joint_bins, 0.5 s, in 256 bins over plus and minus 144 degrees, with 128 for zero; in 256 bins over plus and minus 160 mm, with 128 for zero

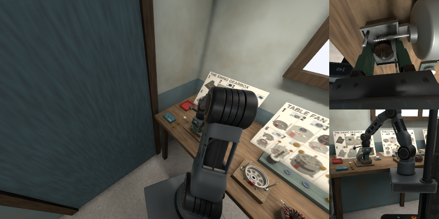R joints 33 18 117 -1 45 -51, 391 -213 68, 0 -1 -100, 33 -94 1, 43. Torso joints 396. Base. Camera 19 141 650, 70 -22 -68, -30 -95 0

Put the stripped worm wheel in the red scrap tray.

128 128 128 128 128 128 11 128 128 128 128
